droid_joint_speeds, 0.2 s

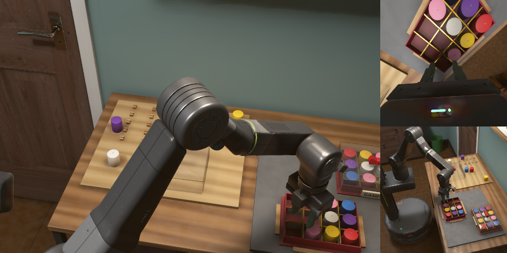R joints 49 48 69 0 63 -4, 395 -485 94, 0 0 -100, -71 -71 0, 43. Torso joints 403. Base. Camera -354 -319 1066, 72 12 -68, 18 -98 1

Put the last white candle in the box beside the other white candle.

[-0.34, -0.27, 0.49, 0.00, -0.21, 0.35, 0.54, 0.000, 0.000, 0.000, 0.00]
